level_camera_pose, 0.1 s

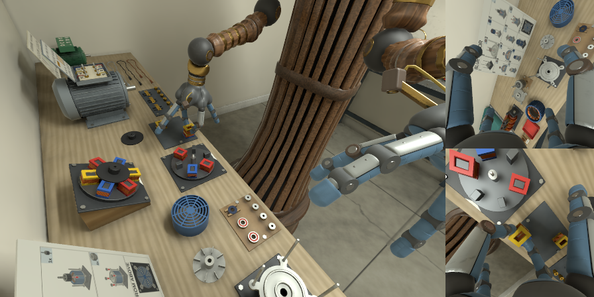R -88 509 681, -13 99 -9, -57 0 82, 27, tips 0 -24 178, 129 0 171, 0 22 178, -130 0 170. L 207 235 133, -57 78 -28, -19 20 96, 195, tips 0 110 179, 110 0 179, 0 -110 179, -110 0 179. Base. Camera 590, 6 67 74, 100 -8 0
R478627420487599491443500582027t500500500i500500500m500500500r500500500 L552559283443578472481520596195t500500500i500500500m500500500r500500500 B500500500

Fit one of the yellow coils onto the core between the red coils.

R487627408487599491444500583012t500510495i498500501m500485493r504500502
